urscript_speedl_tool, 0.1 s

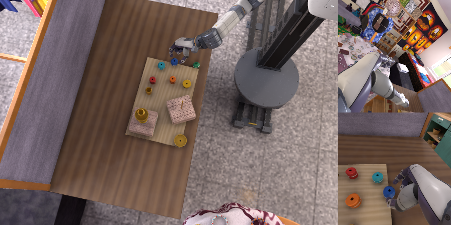R 56 1358 644, -31 88 -37, -77 0 64, 24, tips 16 20 124, 16 74 125, 6 44 73, -10 40 65, -21 39 59. L 621 857 243, -98 20 -6, -6 2 100, 96, tips 15 12 123, 21 -106 124, 4 -106 125, -13 -107 122, -28 -104 102. Camera 1409, 2 96 26, 100 -2 0

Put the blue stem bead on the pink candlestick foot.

speedl(in_tool([0.004, 0.001, 0.057, 0.00, 0.00, 0.00]), a=5) # right
rq_move(226) # right
set_thumb([-0.002, -0.009, 0.001]) # right
set_index([0.000, 0.000, 0.000]) # right
set_middle([0.000, 0.000, 0.000]) # right
set_ring([0.000, 0.000, 0.000]) # right
set_little([0.000, 0.000, 0.000]) # right
speedl(in_tool([0.000, 0.000, 0.000, 0.00, 0.00, 0.00]), a=5) # left
rq_move(0) # left
set_thumb([0.000, 0.000, 0.000]) # left
set_index([0.000, 0.000, 0.000]) # left
set_middle([0.000, 0.000, 0.000]) # left
set_ring([0.000, 0.000, 0.000]) # left
set_little([0.000, 0.000, 0.000]) # left
